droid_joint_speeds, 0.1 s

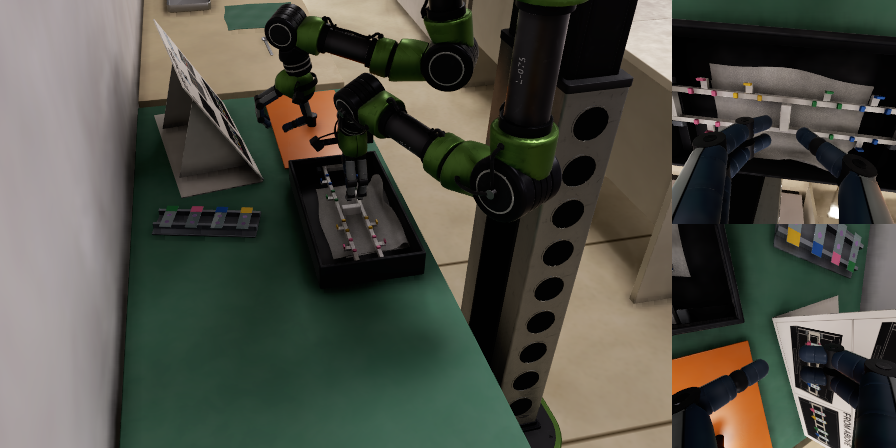R joints 31 -18 120 -7 -113 -31, 343 -354 125, 45 -1 -89, 89 -3 45, 29, tips 0 -23 129, 12 22 131, -12 22 131. L joints -64 -9 105 18 -65 149, 222 -125 91, 0 6 -100, -3 -100 -6, 26, tips 0 22 145, 12 -21 146, -12 -21 147. Torso joints 713. Base. Camera 523 984 864, -19 -78 -60, -97 24 0

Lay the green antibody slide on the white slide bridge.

[0.00, 0.00, 0.00, 0.00, 0.00, 0.00, 0.77, 0.000, 0.000, 0.000, 0.000, 0.000, 0.000, 0.000, 0.000, 0.000, 0.00, 0.00, 0.00, 0.00, 0.00, 0.00, 0.79, 0.000, 0.000, 0.000, 0.000, 0.000, 0.000, 0.000, 0.000, 0.000, 0.000, 0.000, 0.000, 0.00]
